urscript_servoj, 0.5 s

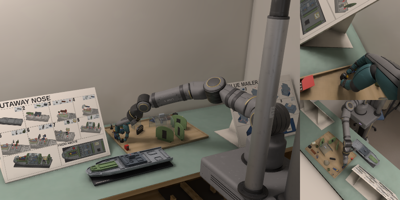R joints 1 80 60 60 98 -35 -153, 601 318 24, -1 0 -100, 81 59 -1, 10, tips 13 23 104, 13 56 106, 6 36 62. Torso joints 577. Base. Camera -669 817 710, 84 -42 -34, -44 -90 2
servoj([0.0099, 1.3977, 1.0453, 1.0549, 1.7100, -0.6174, -2.6646])
rq_move(224)
set_thumb([0.013, 0.023, 0.104])
set_index([0.013, 0.056, 0.106])
set_middle([0.006, 0.036, 0.062])
set_torso([0.577])
set_base([0.000, 0.000, 0.0000])

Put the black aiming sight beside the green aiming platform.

servoj([0.0064, 1.4079, 1.0384, 1.0509, 1.7022, -0.6077, -2.6600])
rq_move(254)
set_thumb([0.013, 0.029, 0.104])
set_index([0.013, 0.047, 0.106])
